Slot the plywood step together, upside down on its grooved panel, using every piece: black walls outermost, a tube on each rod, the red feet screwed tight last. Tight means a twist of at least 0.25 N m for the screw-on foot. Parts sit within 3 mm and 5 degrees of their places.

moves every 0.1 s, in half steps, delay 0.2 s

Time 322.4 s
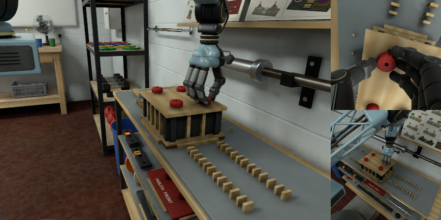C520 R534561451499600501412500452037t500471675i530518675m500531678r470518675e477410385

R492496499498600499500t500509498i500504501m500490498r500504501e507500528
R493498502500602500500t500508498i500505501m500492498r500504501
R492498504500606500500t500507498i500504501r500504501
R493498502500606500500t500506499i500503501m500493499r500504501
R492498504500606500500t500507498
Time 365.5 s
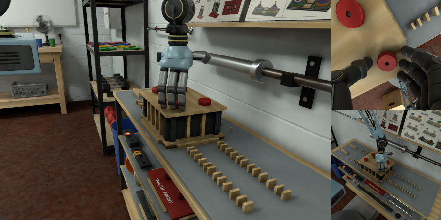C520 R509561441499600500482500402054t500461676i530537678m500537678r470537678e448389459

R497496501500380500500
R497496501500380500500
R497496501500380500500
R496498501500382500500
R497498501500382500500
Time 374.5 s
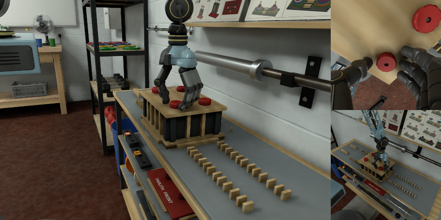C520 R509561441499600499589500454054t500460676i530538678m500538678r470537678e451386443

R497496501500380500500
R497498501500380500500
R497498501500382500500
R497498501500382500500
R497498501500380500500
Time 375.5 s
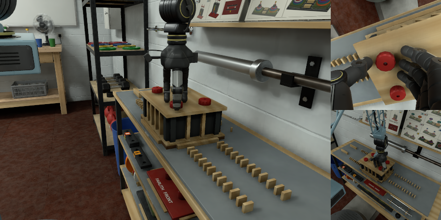C520 R509561441501600500490500599054t500460676i530538678m500538678r470537678e458386417

R497498501500388500500
R498500499500390500500
R498500499500392500500e539552404
R496500501500396500500
R497498503500398500500t500504500i500496500m500496500r500496500
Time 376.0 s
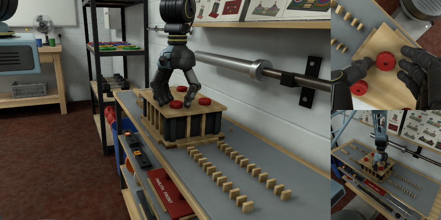C520 R509561441500600501410500543054t500460676i530538678m500538678r470537678e461390401

R497498503500398500500t500506500i500493500m500492500r500493500
R497498501500408500500i500490500m500494500r500490500
R496500501500444500500t500506500i500495500m500494500r500495500
Rt500506500i500495500m500495500r500495500
Rt500504499i500499500m500498500r500499500
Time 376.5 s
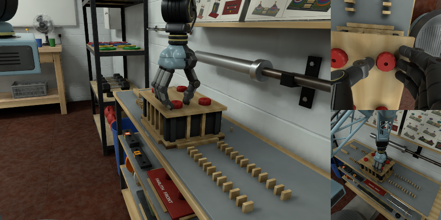C520 R509560441500600501410500456044t500465676i530532678m500532678r470531678e465396386

Rt500511496i500495498m500494498r500495498
Rt500518494i500492498m500490497r500492498
Rt500519494i500491498m500489497r500491498
R496498501500508500500t500522492i500492498m500486496r500492498
R494498500500542500500t500526490i500492497m500482495r500492497
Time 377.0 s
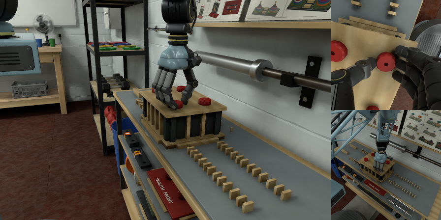C520 R509561441500600501415500448037t500469675i530525677m500530678r470524677e465397384

R494498500501578498500t500526489m500481494r500494497
R491498501501598498500t500528489i500493498m500478494r500493498
R491496501500602500500m500477493
R490496503500604500500m500476494
R490496503498606499500m500476493
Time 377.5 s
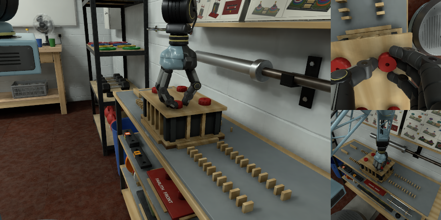C520 R510561441500600501401500490035t500473675i530514674m500531678r470513673e464393391

R490496505498608499500m500475493
R492496505498610499500r500499500
R491496507499612497500
R493496508499614497500
R495496509498616499500
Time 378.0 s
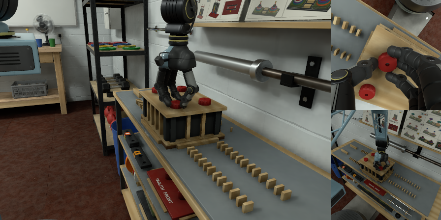C520 R509561440500600501433499574035t500473675i530511673m500531678r470511673e460388405

R495496509498618499500
R497496509498620499500
R498496510498622499500
R499496508498624499500
R501496509498624499500
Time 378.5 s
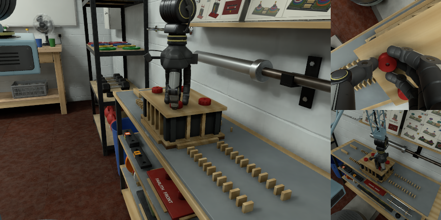C520 R508561440500600500528500596035t500473675i530511673m500532678r470510673e457385420

R502496507498624499500
R502496505498624499500
R502496505498624499500
R503496503498624499500
R504496501500626500500m500474492r500498499
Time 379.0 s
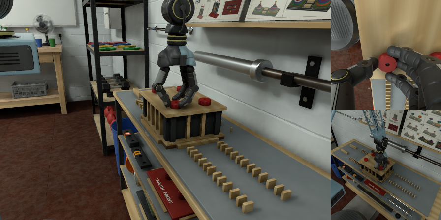C520 R508561441500600500598500520035t500473675i530511673m500532678r470510673e454385434

R502496501499626502500
R501496498499624502500
R501496498499624502500
R499496497500624500500
R497496497500624500500
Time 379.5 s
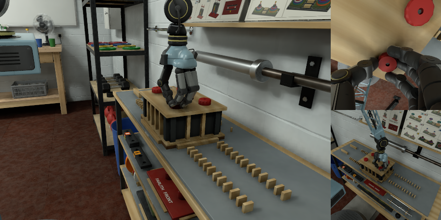C520 R509561441499600500571501430035t500473675i530511673m500532678r470510673e450386448

R495496496500622500500e522534538
R494496498500618500500
R492496497500616500500
R492496499500614500500
R489496500502612501500
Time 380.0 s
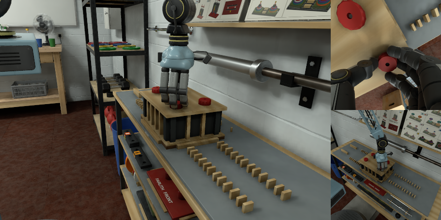C520 R510561441499600500463500407035t500473675i530510673m500532678r470509673e447390461

R489496500502604501500r500501500
R489496502500576500500
R489496502500544500500
R489496502500522500500
hold
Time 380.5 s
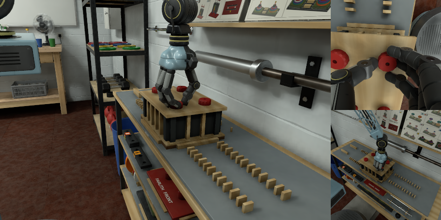C520 R510561441500600501405500468037t500473675i530510673m500532679r470509673e444395473

R490496498
hold
Rt500521492m500479494
Rt500507498m500493499
Rt500499500m500500501
Rm500501500r500501500
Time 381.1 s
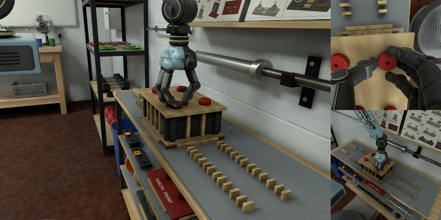C520 R510561441500600501403500475037t500472675i530509673m500533679r470510673e444395474

Ri500502500r500502500
Rt500501499i500503500m500502499
Rt500500499i500505501m500504500r500504500
Rt500496499i500515503m500506499r500512502
Rt500492500i500524505m500507500r500520504
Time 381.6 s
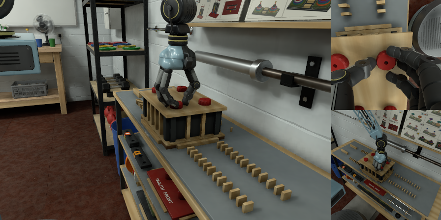C520 R509561441500600501403500476043t500468676i530510672m500534679r470512673e444395474

Rt500492499i500521504m500504499r500519504
Rt500494500i500513503m500501500r500513503
Rt500499500m500499500r500507502
R497494503i500504501r500505501
R497480503501494498500m500499500
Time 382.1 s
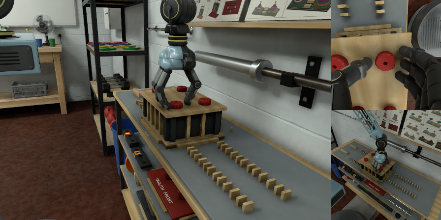C520 R509561441500600501403500477057t500459675i530534678m500540678r470533677e444395474

R496466505501482498500m500498500
R493468506500456500500
R492480510500428500500r500501500
R491488512500410500500
R491488514501404498500
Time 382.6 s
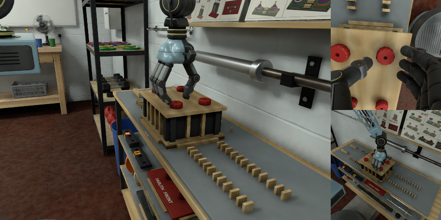C520 R508556441500600501410500457054t500461676i530537678m500538678r470537678e440391472

R490488516501402498500
R490490516501402498500
R491490514498402499500
R493490512500402500500
R493490514500402500500
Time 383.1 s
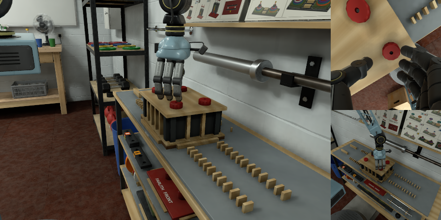C520 R506554445499600501475501403054t500461676i530537678m500538678r470537678e440385461

R493490512500402500500
R493490514500402500500
R495492515500402500500
R495492515500402500500
R495492515500402500500
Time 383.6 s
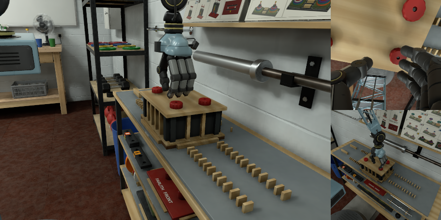C520 R505552448499600500559501419054t500461676i530537678m500538678r470537678e441382452

R492494516502402501500
R491494518502402501500
R491494518500402500500
R492494521500402500500
R491496520500402500500
